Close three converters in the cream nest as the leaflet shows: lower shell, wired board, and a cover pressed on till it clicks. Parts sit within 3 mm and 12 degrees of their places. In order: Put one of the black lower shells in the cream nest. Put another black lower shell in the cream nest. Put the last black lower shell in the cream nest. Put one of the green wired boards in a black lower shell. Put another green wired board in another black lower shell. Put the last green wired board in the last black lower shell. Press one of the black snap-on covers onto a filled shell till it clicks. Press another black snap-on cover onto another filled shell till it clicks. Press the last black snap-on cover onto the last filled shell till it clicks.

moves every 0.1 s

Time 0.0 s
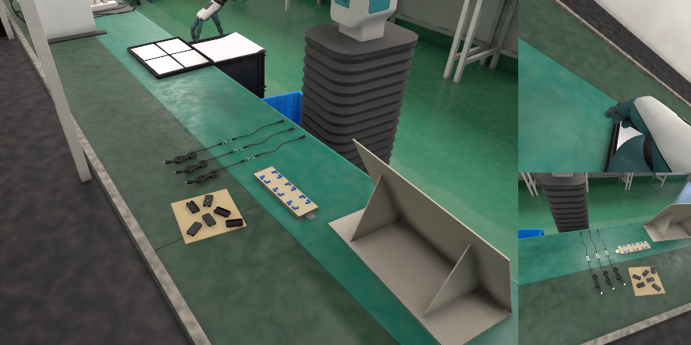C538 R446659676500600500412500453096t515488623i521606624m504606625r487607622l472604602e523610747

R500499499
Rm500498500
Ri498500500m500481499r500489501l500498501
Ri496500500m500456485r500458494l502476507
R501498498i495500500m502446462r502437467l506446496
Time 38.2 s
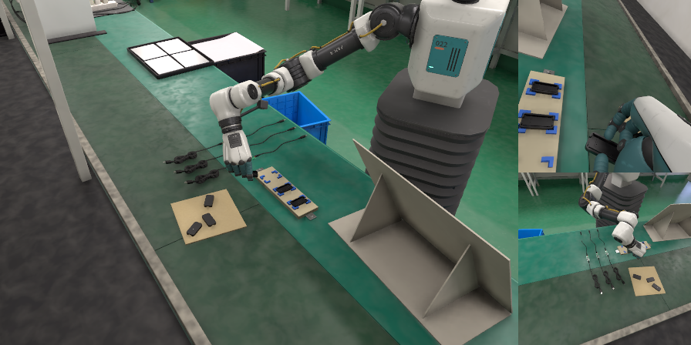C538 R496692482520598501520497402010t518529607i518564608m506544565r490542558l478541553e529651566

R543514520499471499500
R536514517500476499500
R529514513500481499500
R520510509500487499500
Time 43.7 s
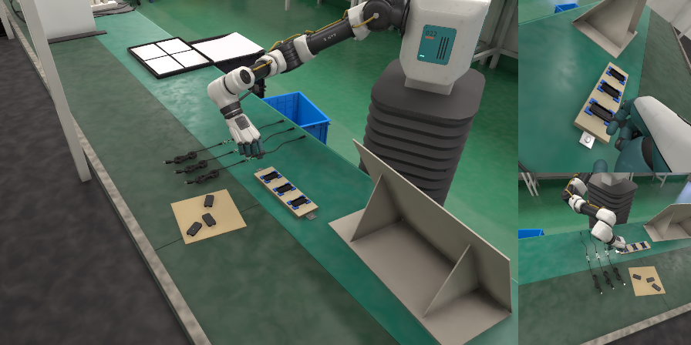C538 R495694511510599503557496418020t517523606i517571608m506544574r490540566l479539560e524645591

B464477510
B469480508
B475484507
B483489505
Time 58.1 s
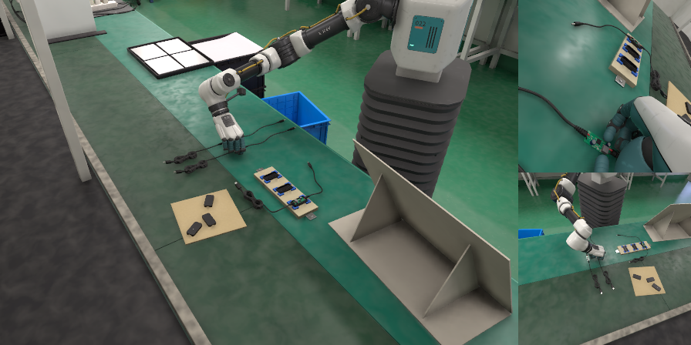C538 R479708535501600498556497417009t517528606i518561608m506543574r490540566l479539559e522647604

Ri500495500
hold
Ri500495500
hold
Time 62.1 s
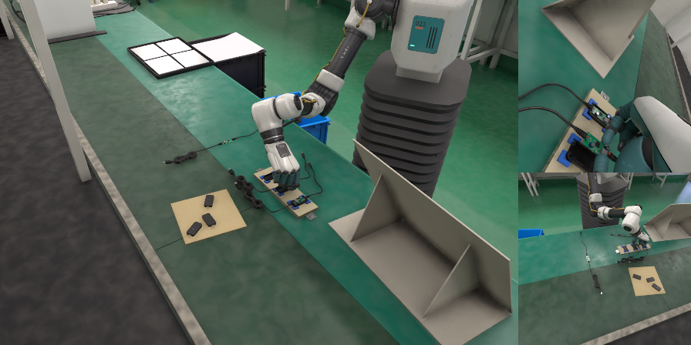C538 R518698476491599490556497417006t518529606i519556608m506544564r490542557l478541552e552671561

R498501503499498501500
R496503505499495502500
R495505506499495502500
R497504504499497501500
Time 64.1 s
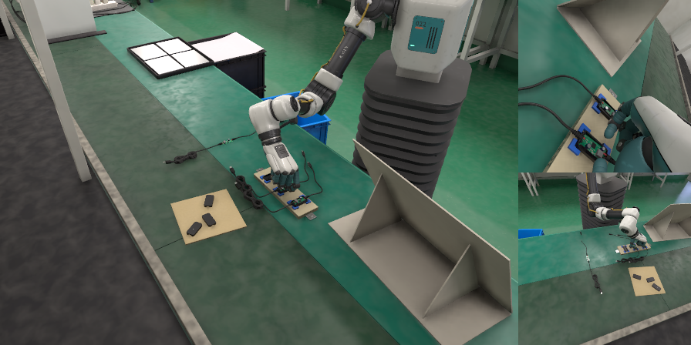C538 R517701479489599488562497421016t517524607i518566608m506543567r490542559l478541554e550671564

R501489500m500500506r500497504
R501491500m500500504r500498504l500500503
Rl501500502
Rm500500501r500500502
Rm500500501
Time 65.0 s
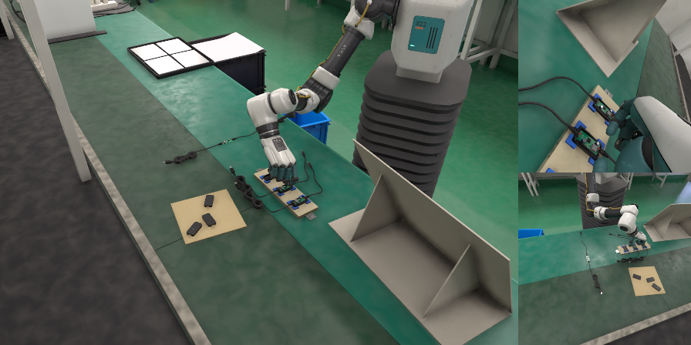C538 R515696482489599488562497421019t517523606i517571607m506543574r491540565l479539560e547670566

R478484532501501498500
R474483538501501498500
R471484543502501498500
R469486544502501497500
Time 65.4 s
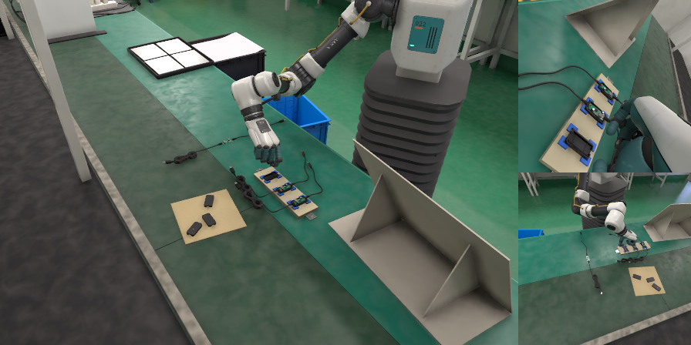C538 R503690498492599490560497420020t517523607i517571607m506543574r491540566l479539560e534664582

R468489545502501497500
R468493545501501497500
R468496545501501498500
R468499546502501498500
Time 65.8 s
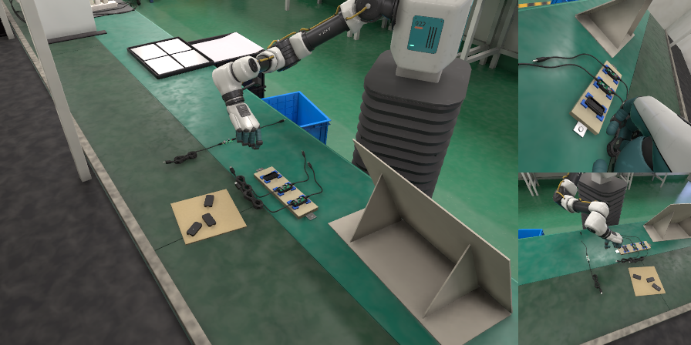C538 R490688517495600492559496419020t517523607i517571607m506543574r491540566l479539560e522648601

R468502546502501497500
R468506546502501497500
R468510545502501498500
R471512542502501498500
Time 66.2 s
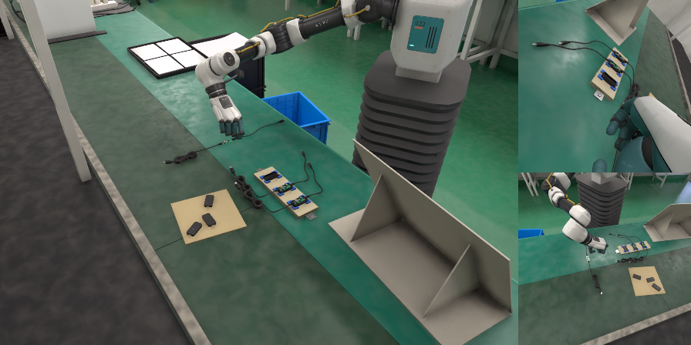C538 R476692535499600495558496418020t517523607i517571607m506543574r491540566l479539560e518636610

R475512538502501498500
R479511531
R484511524501501499500
R490508516
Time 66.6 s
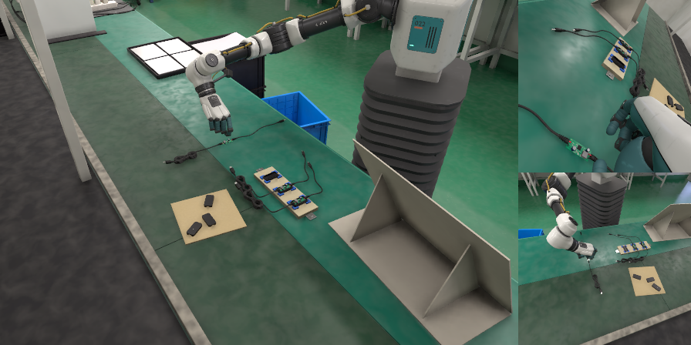C538 R467698547502600496556496418020t517523607i517571607m506543574r491540566l479539560e517636608

hold
hold
hold
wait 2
R502498501
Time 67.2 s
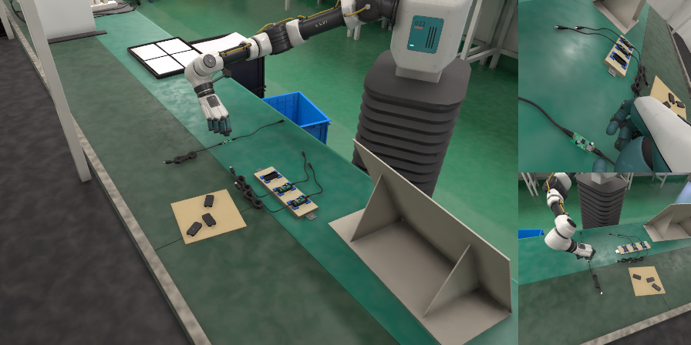C538 R467698548502600496556496418020t517523607i517571607m506543574r491540566l479539560e517636607

hold
R502497501
hold
hold
hold
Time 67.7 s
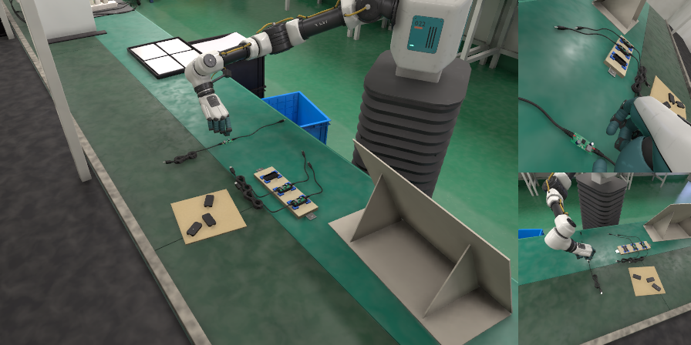C538 R467698548502600496556496418020t517523607i517571607m506543574r491540566l479539560e517636608

R505506498501500500500t500502500i500499500
R508514496t500504499i501496499m500500497r499501498l500500498
R508519496t500502499i500499500m500501500r499500500l501500500
R506518498500501500500t500503499i500497499m500500498r500500499l500500499
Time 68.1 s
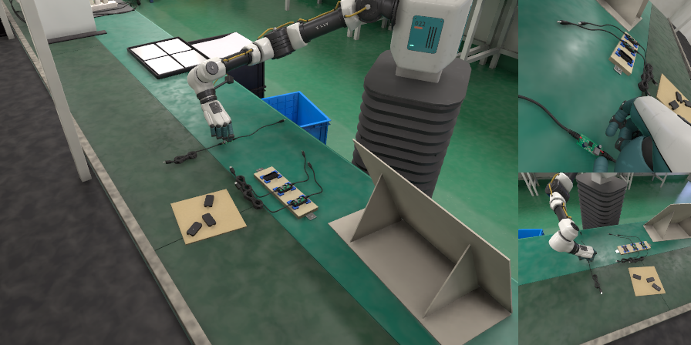C538 R469703547502600497556497418016t517525606i518569607m506544573r490541564l479539559e518640606

R504515499t500499500i500499500m500500501r500500501l500500501
R503511500t500502500i500497500m500500499r500500499l500500499
R502504500t500499501i500501501m500500502r500500501l500500501
hold
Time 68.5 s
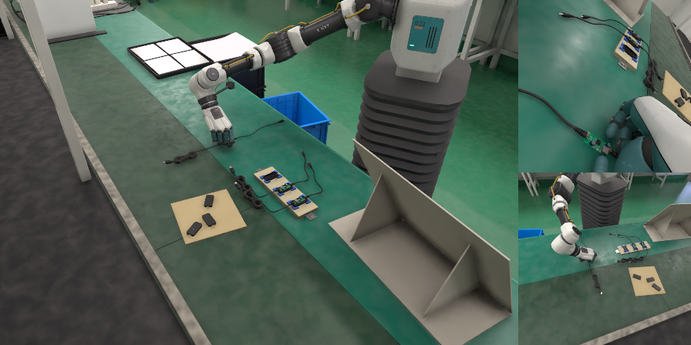C538 R469708547502600497556497417014t517526606i517567607m506544573r490540565l478539559e520643604

Rt500498501
Rr500500501
hold
Rt500504501i500495500
R502501501
Ri500495500
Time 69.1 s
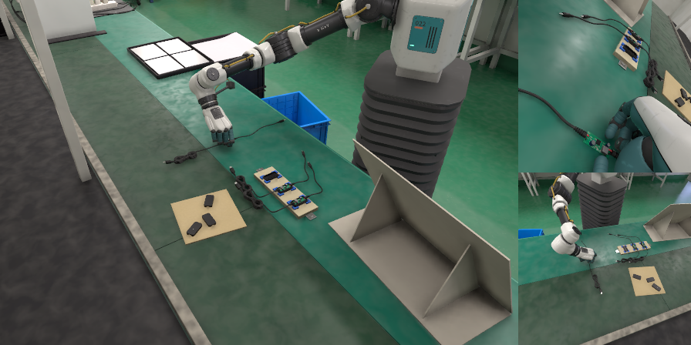C538 R469708547502600497556497417013t517527606i517566608m506544574r490540566l478539560e520643604

R502502500t500503500i500495500
Ri500495500
Rt500499500i501495500
Ri501495500
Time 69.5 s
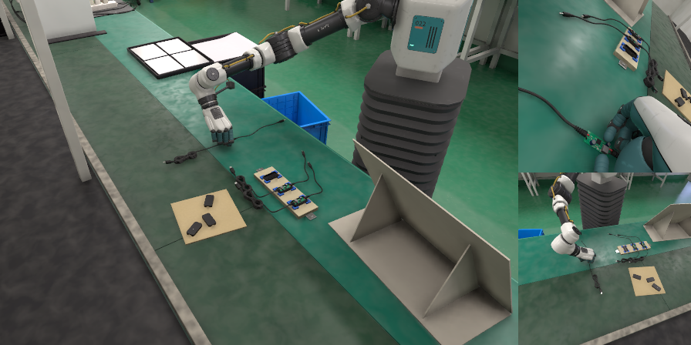C538 R469708547501600497556497417009t517528606i518560608m506544574r490540566l478539560e520643604

R502502500i501495500
Rt500499501i500495501
hold
Ri500495500
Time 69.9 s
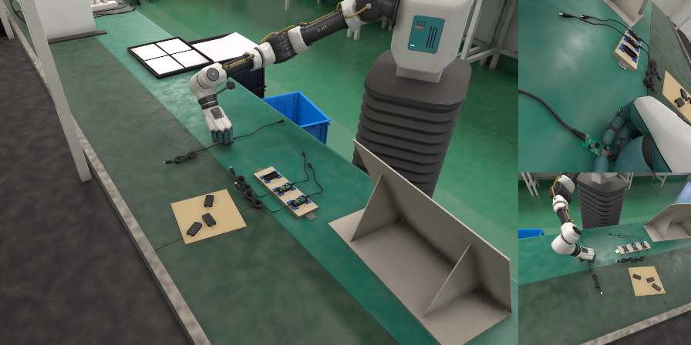C538 R469708547502600497556497417008t517527606i519556608m506544574r490540566l478539560e520643604

Ri501497500
Rt500503500i500498499m500500499r500500499l501500499
Rt500505499i501497498m500500497r500500497l501500497
Rt500504499
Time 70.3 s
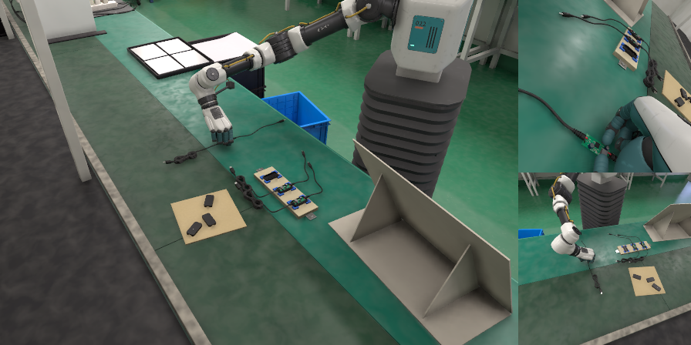C538 R469708547502600497556497417006t518528606i519556608m506544573r490540565l479539558e520643604

Rm500500497r500500497l501500497
Rm500500497r500500497
Ri500495498m500500497r500500497l500500498
Rm500500497r500500497l500500498
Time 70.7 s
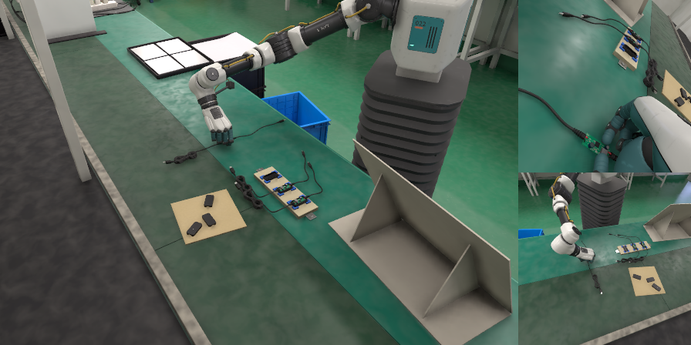C538 R469708547502600497556497417006t518529606i519556608m506544569r490540561l479539555e519643604

R501498500
R502496500m500500497r500501498l500501498
R502493500
R503490500
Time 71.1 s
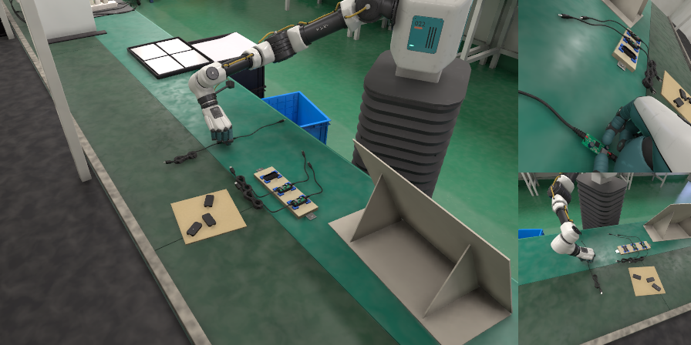C538 R469707547502600497556497417006t518529607i518556609m506544565r490541558l479540553e519642605

R503488500m500501499r499501499l500501499
R509486495
R516485488500500501500
R527485482499500502500
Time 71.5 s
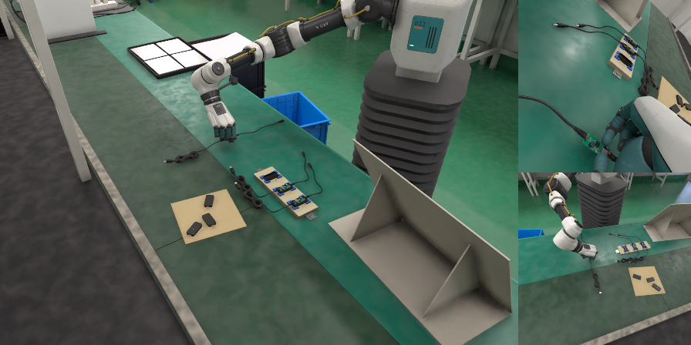C538 R473702543501600497556497417006t518529607i518556609m506545565r490541558l478541552e519639609

R537484477498500502500
R547488474498500502500
R552492473498500502500
R553496473498500502500
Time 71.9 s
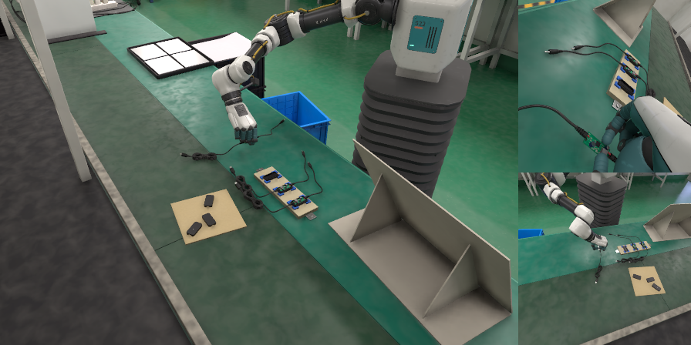C538 R492698533498600495556497417006t518529607i518556609m506545565r490541558l478541552e519632618

R552497470497500502500
R547498464497500502500
R538498458498500502500
R525498452498500502500t499502499i501494497r500501500
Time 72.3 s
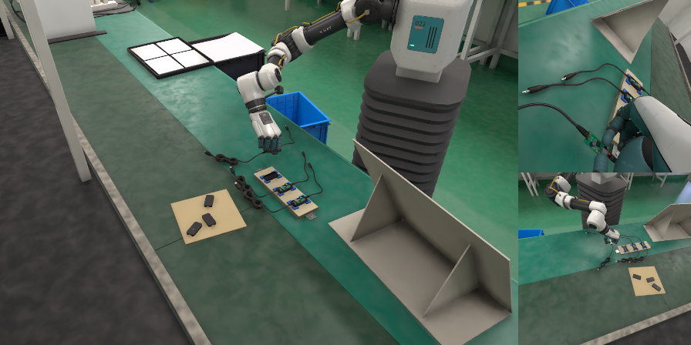C538 R509698517495600492556496417006t518529607i518556609m506545565r490542558l478541552e525647615

R514498448498500503500
R504498449498500503500
R498498453
R495498462499499502500t499502498
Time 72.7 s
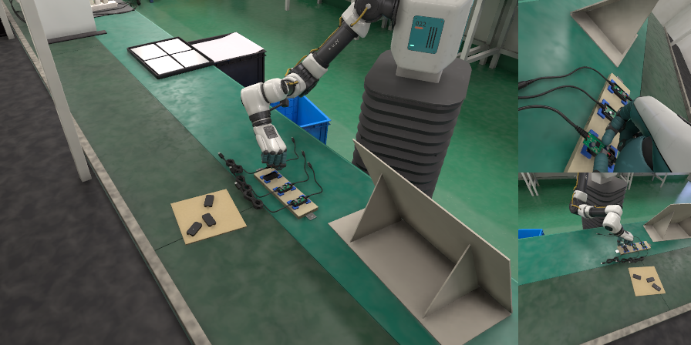C538 R510698497492599490556496417006t518529607i518556609m506545565r490542558l478541552e538667589

R495498471
R497498483
hold
R501498500
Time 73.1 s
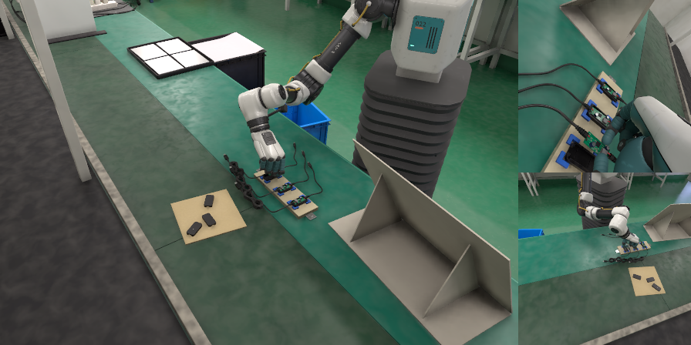C538 R509698491491599490557496418006t518529607i518556609m506545565r490542558l478541552e541668577

hold
hold
hold
hold
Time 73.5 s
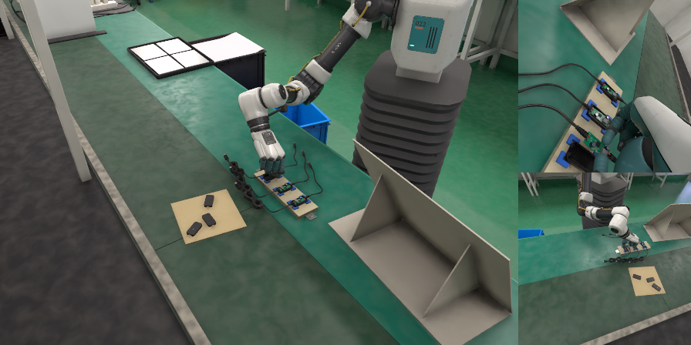C538 R509698491491599489557496418006t518529607i518556609m506545565r490542558l478541552e541668578

hold
hold
R498501503499497503500
R496504506497495505500
R496506507497494505500
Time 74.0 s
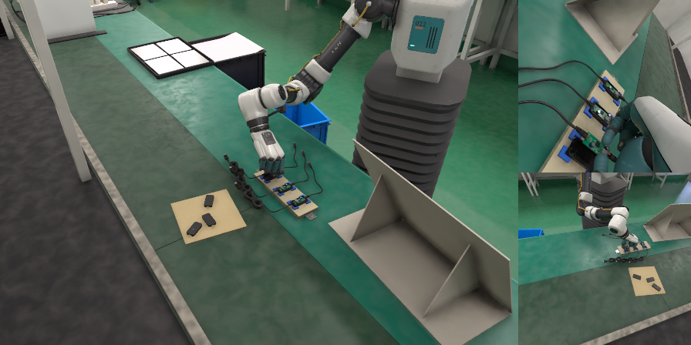C538 R508699492488598487560497420006t518529607i518556609m506545565r490542558l478541552e540668579

R497505505497495504500
R499505502
R501504501
R502503501
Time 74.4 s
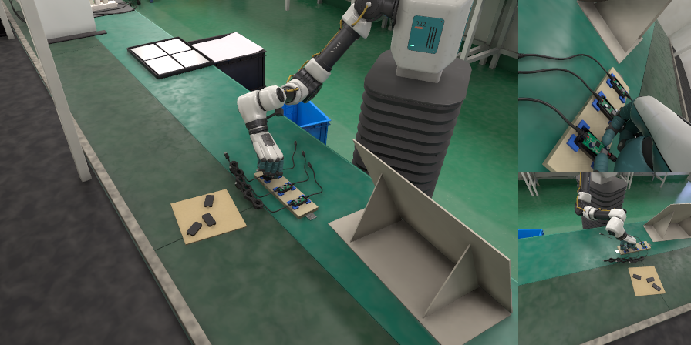C538 R507702493485598484563497423006t518529607i518556609m506545565r490542558l478541552e540669581

R503501501
R503499502
R504499502
R503499502
